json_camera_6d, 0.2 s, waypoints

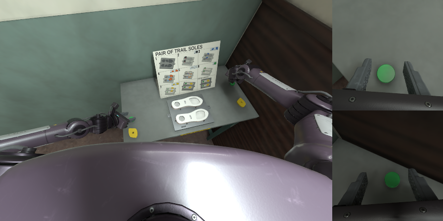R 488 -232 780, 53 -16 83, 71 63 -32, 65. L -221 36 678, 36 -12 93, 82 51 -25, 50. Base. Camera 1533, 0 -45 -89
{"right": {"position": [0.488, -0.232, 0.780], "rotation": [0.474, -0.760, -0.445, 0.705, 0.630, -0.324], "gripper": 0.065}, "left": {"position": [-0.221, 0.036, 0.678], "rotation": [0.441, -0.854, -0.278, 0.824, 0.507, -0.252], "gripper": 0.050}, "base": [0.000, 0.000, 0.000]}

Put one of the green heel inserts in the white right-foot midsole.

{"right": {"position": [0.509, -0.230, 0.808], "rotation": [0.539, -0.693, -0.478, 0.593, 0.716, -0.369], "gripper": 0.065}, "left": {"position": [-0.222, 0.036, 0.678], "rotation": [0.441, -0.854, -0.278, 0.824, 0.507, -0.252], "gripper": 0.050}, "base": [0.000, 0.000, 0.000]}
